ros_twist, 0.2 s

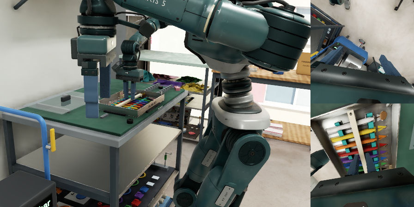R 370 -218 897, -1 1 -100, 92 -39 -1, 21. L 360 478 1089, 0 0 -100, 0 100 0, 110. Base. Camera 255 996 1251, 0 -95 -30, -100 -2 4

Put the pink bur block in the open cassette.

right_twist: {linear: {x: -0.031, y: -0.046, z: 0.106}, angular: {x: 0.00, y: 0.00, z: -0.16}}
right_gripper: {position: 0.021}
left_twist: {linear: {x: 0.000, y: 0.000, z: 0.000}, angular: {x: 0.00, y: 0.00, z: 0.00}}
left_gripper: {position: 0.110}
cmd_vel: {linear: {x: 0.000, y: 0.000}, angular: {z: 0.00}}
